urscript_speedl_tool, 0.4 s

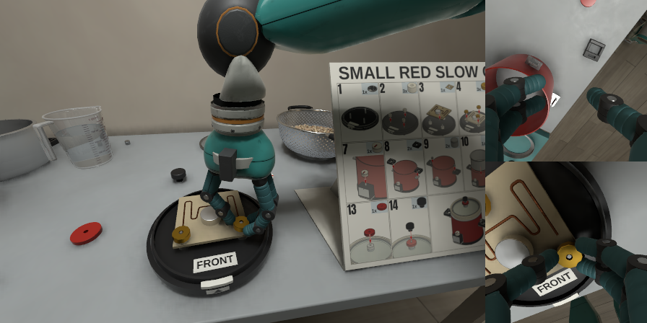R -5 218 210, 0 100 0, 96 0 -28, 15, tips 0 -15 144, 12 17 145, -12 17 146. L -411 -31 187, 0 100 0, 61 -1 -79, 40, tips 0 29 146, 12 -28 147, -12 -28 146. Base. Head -8 29. Camera 271, 0 48 88, 100 0 0

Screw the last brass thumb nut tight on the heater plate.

speedl(in_tool([0.003, 0.004, -0.002, 0.00, -0.01, 1.84]), a=5) # right
rq_move(254) # right
set_thumb([0.000, 0.005, 0.000]) # right
set_index([0.000, -0.004, -0.001]) # right
set_middle([0.000, -0.004, -0.002]) # right
speedl(in_tool([0.000, 0.000, 0.000, 0.00, 0.00, 0.00]), a=5) # left
rq_move(175) # left
set_thumb([0.000, 0.000, 0.000]) # left
set_index([0.000, 0.000, 0.000]) # left
set_middle([0.000, 0.000, 0.000]) # left
set_base([0.000, 0.000, 0.000])
set_head([0.00, 0.00])
